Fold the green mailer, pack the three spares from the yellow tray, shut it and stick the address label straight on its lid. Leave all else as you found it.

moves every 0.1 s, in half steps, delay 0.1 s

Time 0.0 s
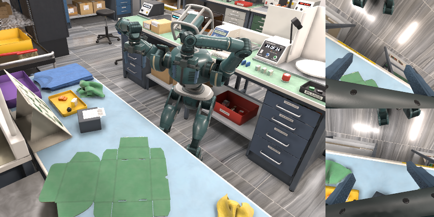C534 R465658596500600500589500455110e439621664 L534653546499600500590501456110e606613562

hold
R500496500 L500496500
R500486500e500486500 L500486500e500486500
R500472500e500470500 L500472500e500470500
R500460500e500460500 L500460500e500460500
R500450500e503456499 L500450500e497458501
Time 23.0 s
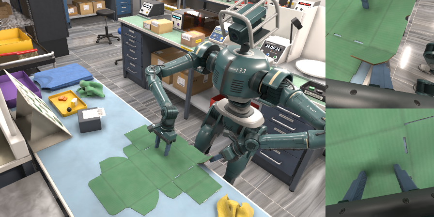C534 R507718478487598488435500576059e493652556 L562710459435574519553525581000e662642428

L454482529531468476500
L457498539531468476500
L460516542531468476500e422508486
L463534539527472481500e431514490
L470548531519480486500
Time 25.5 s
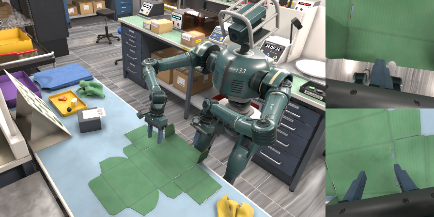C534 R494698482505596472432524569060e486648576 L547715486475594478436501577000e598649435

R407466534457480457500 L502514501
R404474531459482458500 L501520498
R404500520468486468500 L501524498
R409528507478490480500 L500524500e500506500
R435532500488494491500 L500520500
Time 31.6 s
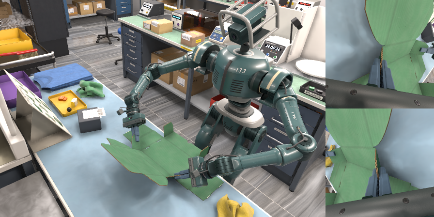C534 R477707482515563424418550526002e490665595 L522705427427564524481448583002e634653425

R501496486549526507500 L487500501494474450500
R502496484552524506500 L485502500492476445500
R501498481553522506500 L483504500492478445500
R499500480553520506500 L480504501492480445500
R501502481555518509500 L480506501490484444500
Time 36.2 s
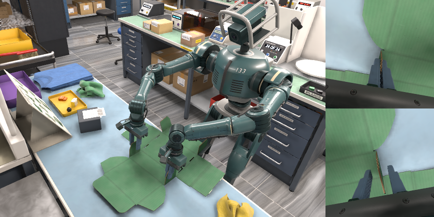C534 R476707473494600494426500568029e495647550 L515708430484597483426500568002e595633435

R514500514507500494495 L513490511470500527500
R513502516507500494500 L514494514470502527500
R512504513507500492494 L516496515470502527500
R512506513507500492500 L516498515470500527500
R513506511507500494500 L516500515470500527500
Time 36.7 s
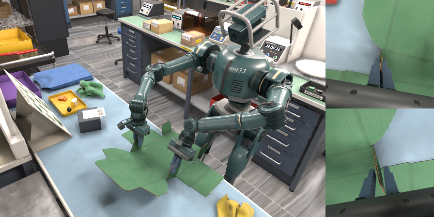C534 R480707477501600500426500568018e494648551 L518704433460581456426500568002e603627432

R512508513509500495500 L516504515470500527500e501512498
R511510511509500493500 L516506515473500524500
R506508507 L509508510483500515500
hold
hold
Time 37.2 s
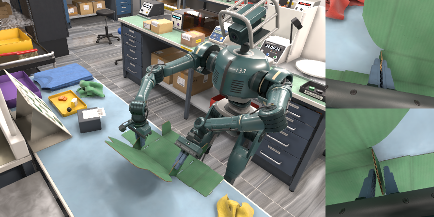C534 R482708480504600505426500568018e495649550 L520702436447562442426500568002e603629432

hold
R503502499
R504502500497500501482
hold
hold
hold
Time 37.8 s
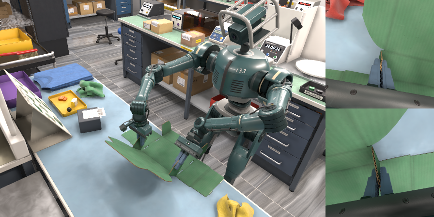C534 R483709480504600504427500568003e494649551 L520702436447562442426500568002e603629432

L502512501503502499528
hold
L498508499500500500500
R500500500500500500500 L498500499
hold
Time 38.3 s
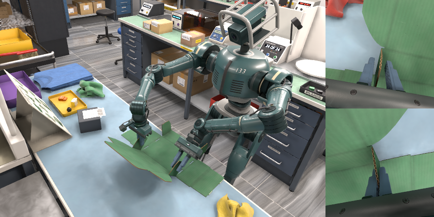C534 R483709480505600505427500568002e494649551 L520704436447563443427500568030e603630431

R501502498
L505496504499500497520
L527468535496504494500
L551442568493510486500e507450503
L552446581481526467500e486436518
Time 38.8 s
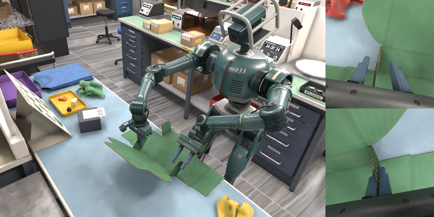C534 R483709480505600505427500568002e494649551 L526697443448564443429505570050e604625432

L540468583471540450500e459432538
R498502499 L532482582466548439500e445434551
L529484578465548437500e439442562
L528486576463548436500e438448568
L525486577465548437500
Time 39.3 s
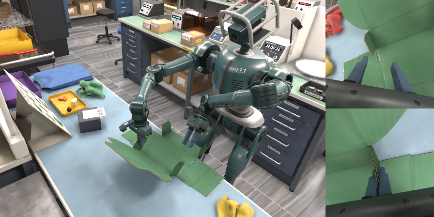C534 R483709480505600505427500568002e495649551 L535691465460571442478555581050e590609445

L525486577466548439500
L533492573466546439500
L554522565471540448500
L571554554478532459500
L579580540485522473500
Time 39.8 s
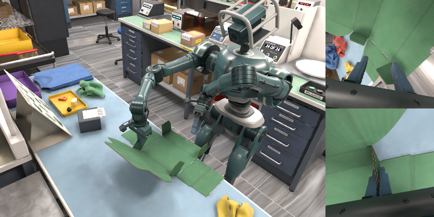C534 R483709480505600505427500568002e494649551 L550696484472570434542571557050e576606464

L569590526490514481500e450582528
L539586509e465588512
L512574498499502497500e481578493
L500544496e494546489
hold
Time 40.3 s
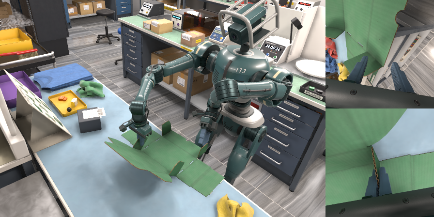C534 R483709480505600505427500568002e495649551 L557714486473569433549570552050e568625467

hold
hold
L490512492500500500495e505518483
L481524484e509532471
L478528478e510532476
L480524481500498500460e505516487
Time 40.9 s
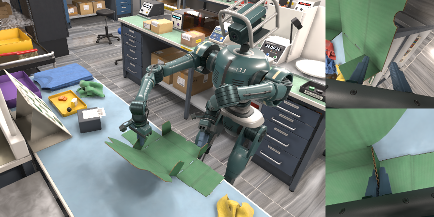C534 R483709480505600505427500568002e494649551 L554718483473569433549570552045e569630463

L486504486500500500460
L494484493502500501464
L497474497503504503500
L495478496505506504500
L493486495509510506500
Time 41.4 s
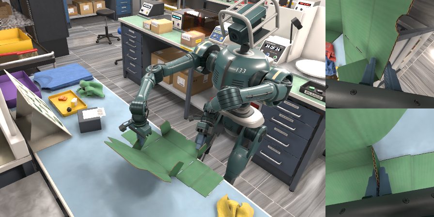C534 R482709480504600504427500568002e494649551 L552715481471569433548571552014e571627461

L494492493511512504500
L492494493511512504500
L493494491511512504500
L493494491511512504500
L493496491515512500500
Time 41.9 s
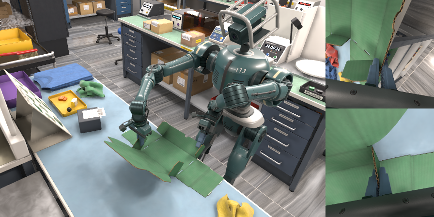C534 R482709480505600505427500568002e494649551 L550710479460569440547572551004e575621456

L493496491524508488500
L491496490533504477500
L489494489537502472500
L489496489540502471500
L489498489538500470500
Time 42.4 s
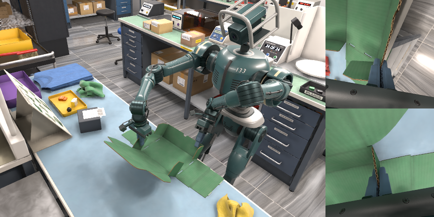C534 R482709480505600504427501568002e494649551 L548707477470585457559552563003e589613445

R500502500499498504500 L489498489537500472500
R503504503489500513500 L490500487537500472500
R505506509475500525500 L488502487537500472500
R506508511469498529500 L487502489537498472500
R504508510469498529500 L489504489535498473500
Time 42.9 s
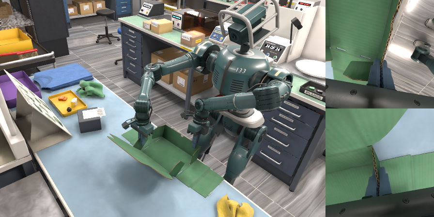C534 R484709481493599492427500568002e490649562 L544705473496599486568513573003e597615438

R504510510471500529500 L493504495524500484500
R504512510470500531500e486504557
R503512510469500529500
R502514512469500529500
R501514509471502529500
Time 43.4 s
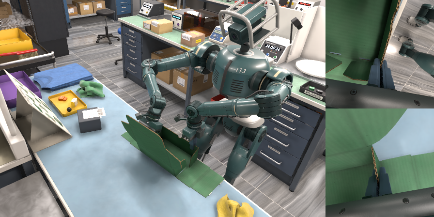C534 R486711483469588465426501568002e487652576 L543705472506600497568498573002e597618437

R501514509472502528500
R498512506483500517500
R497516503492500510500
hold
hold
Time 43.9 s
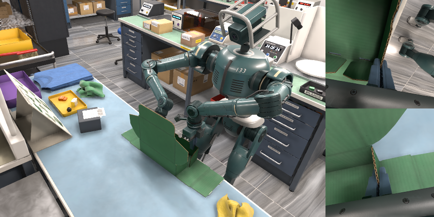C534 R487711484459578453426501567002e487655580 L543705472505600498568498573002e597618437

hold
L504506501505498498528
hold
L502504501503500499500
L497500501
hold
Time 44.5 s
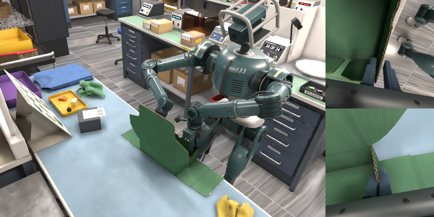C534 R487711484458578453426501567002e487655580 L543706472506600499568497574026e597619437

hold
hold
hold
L499472497
L495420496500498500500e520454504
L506396481509484506500e556448488
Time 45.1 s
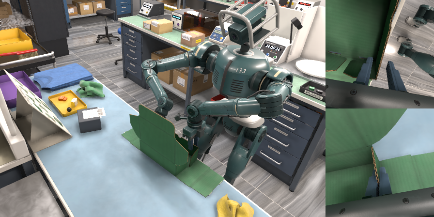C534 R487711484459578453426501567002e487655580 L543698472506600499567497574030e599615437

L528412451522462515500
R496516500491502505500 L548444422533442524500
R495516502486502499500 L559468407538432530500
R492516503481502494500 L560480403539428531500
R492516503480502492500 L561484402541426532500
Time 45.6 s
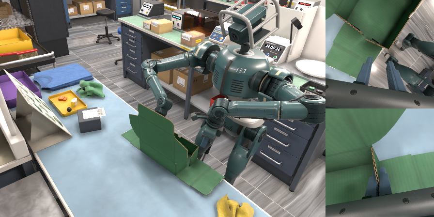C534 R487711485463578449427509567002e487655583 L557682449473593525519479596030e640618425

R493518501480502492500 L559492396541426532469
R495518502480502492500 L553504390539426531500
R495518502480502492500 L543518386539428531500
R495518502481504493500 L536534389538432530500
R495516502483504495500 L520556418528448522500
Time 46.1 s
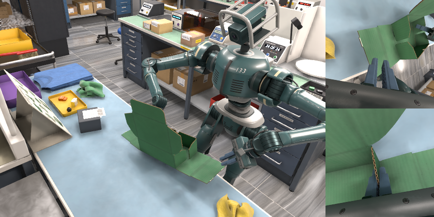C534 R486711485472576441429524566002e487656590 L568685423434571525474447581002e674635433

R496516500 L496578462515472510500
Re505518509 L471584502505490504500e463502479
L456578523
L452554535
L450532545
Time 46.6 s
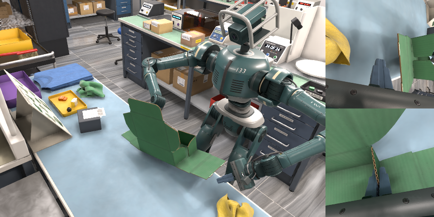C534 R486711486473575440429527565002e487656591 L560705424428566521467440573000e667636429

L459512538
L480504518
L494500504
hold
hold
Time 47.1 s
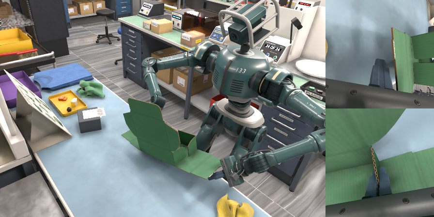C534 R486711486473575439429527565002e487656591 L557706428428566521467441573000e662636427

hold
hold
L499502497
L497502497
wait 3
R499516497499502513500 L507500492500500500540
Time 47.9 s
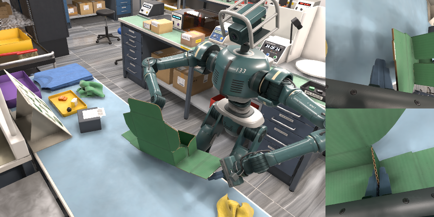C534 R486711486473575439429527565002e487656591 L556706427428566521467440573000e662636427

R499514497507502520500e503510477 L513496488500500500540
R501514496509502525500e502506468 L505480493500500500540
R501514496509502525500 L491464507500500500540
R500516496509502525500 L479464520501500498540
R499516497509504525500 L473470524500500500540
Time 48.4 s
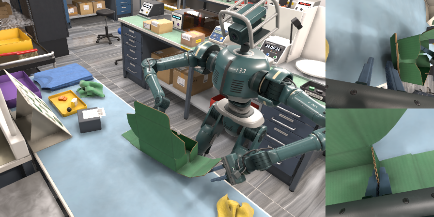C534 R487711485463577449426509567002e486655584 L556700428428566521466441573035e663634428

R498516499507504520500 L467476528500500500540
L464480531500500500540e473490491
L463490535500500500540
R492518503494500509500 L464500535500500500538
L463504535499500497500e459492490
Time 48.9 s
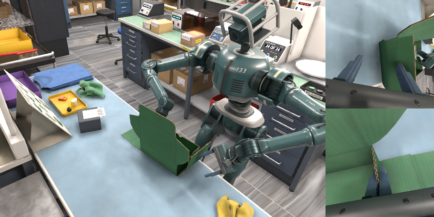C534 R488711484458578453427501568002e487655580 L547696436428566520466441573080e656630426

L463504535e456496491
L463508533499500497500e458500492
L463510533499498497487e460502493
L463514533e457506494
L463514533497498497500e455510495
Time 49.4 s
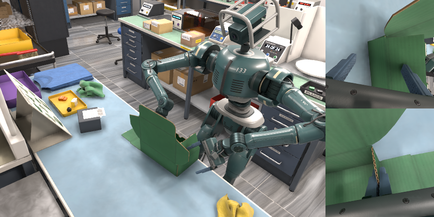C534 R488711484458578454426501568002e487655580 L538698445429568519464442573088e644630424

L464516531495498496500e452506496
L466512532494496493485
L473514526488492487500
L481518516482488480487
L486520507479484477500
